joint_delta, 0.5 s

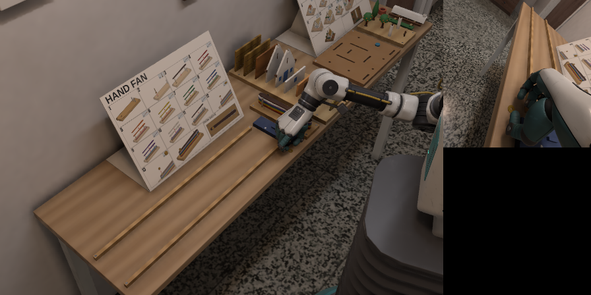R joints 1 38 112 69 -76 -46, 407 -271 792, 4 8 -100, 50 86 9, 11, tips 17 28 107, 18 66 108, 6 43 74, -10 40 66, -21 39 60. Torso joints 324. Base. Camera 232 780 1866, 25 -65 -72, -94 -35 0

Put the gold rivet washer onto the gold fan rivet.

R498481479488503476501t500500500i499500500m500500499r500500500l500500500 B500500500
